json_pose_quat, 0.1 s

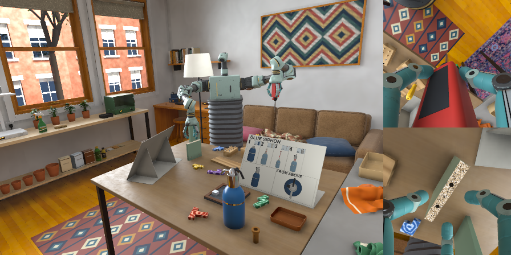R 637 -226 169, 1 1 -100, -63 -77 -1, 58, tips 0 -38 146, 31 18 146, -31 18 146. L 420 389 419, 0 0 -100, -60 80 -1, 40, tips 0 26 145, 26 -15 145, -24 -14 145. Base. Camera 2363 75 705, -95 -17 -26, -16 99 -7
{"right": {"position": [0.637, -0.226, 0.169], "rotation": [0.004, -0.942, 0.336, -0.002], "gripper": 0.058, "thumb": [0.000, -0.038, 0.146], "index": [0.031, 0.018, 0.146], "middle": [-0.031, 0.018, 0.146]}, "left": {"position": [0.420, 0.389, 0.419], "rotation": [0.001, -0.317, 0.949, -0.002], "gripper": 0.040, "thumb": [0.000, 0.026, 0.145], "index": [0.026, -0.015, 0.145], "middle": [-0.024, -0.014, 0.145]}, "base": [0.000, 0.000, 0.000]}

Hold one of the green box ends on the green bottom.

{"right": {"position": [0.637, -0.224, 0.168], "rotation": [0.003, -0.942, 0.336, 0.000], "gripper": 0.060, "index": [0.032, 0.019, 0.146], "middle": [-0.033, 0.019, 0.146]}, "left": {"position": [0.420, 0.389, 0.420], "gripper": 0.026, "thumb": [0.000, -0.009, 0.124], "index": [-0.025, 0.010, 0.097], "middle": [0.026, 0.009, 0.100]}}
